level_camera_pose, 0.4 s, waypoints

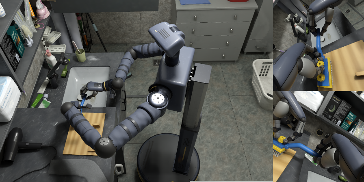R -357 1228 989, -64 76 -13, -77 -64 6, 11, tips 15 34 125, 21 59 125, 4 59 125, -13 57 122, -28 56 110. L -382 1235 868, 0 100 0, 17 0 -98, 12, tips 16 -33 123, 24 -59 124, 5 -61 125, -10 -42 57, -22 -41 51. Base. Camera 2323, -3 77 64, 100 3 0
R411807497436576487423436506011t500500500i500500500m500500500r500500500l500500500 L405809467500600500517500402012t500500500i500500500m500500500r500500500l500500500 B500500500

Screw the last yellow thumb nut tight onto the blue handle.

R411807497436576486423436506000t501519493i499486495m500498499r501497499 L405809467500600500436500423000t500486495i499505498m501507497r499498499l500499500
